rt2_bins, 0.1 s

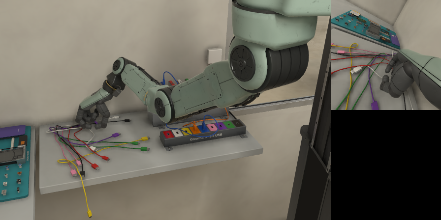R 528 -556 881, 1 12 -99, 99 -10 0, 2, tips 23 41 128, 24 71 129, 8 53 88, -13 49 78. Camera 285 672 1612, -2 -88 -47, -100 2 -1

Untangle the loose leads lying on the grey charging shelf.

0 128 130 122 128 128 123 243 128 128 128 128 128 128 128 128 128 128 128 128
